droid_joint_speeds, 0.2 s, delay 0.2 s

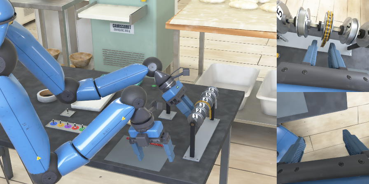R joints -5 8 121 0 -112 133, 501 -176 119, 29 3 -96, 77 -61 21, 94. L joints -7 28 81 22 -71 149, 712 62 115, 54 -42 -73, -61 -79 0, 29. Torso joints 671. Base. Camera 172 -1281 890, 22 88 -43, 97 -26 -3

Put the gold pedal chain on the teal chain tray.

[0.00, 0.00, 0.00, 0.00, 0.00, 0.00, 0.00, -0.01, 0.00, -0.02, 0.00, 0.02, 0.00, 0.69, 0.000, 0.000, 0.000, 0.00]
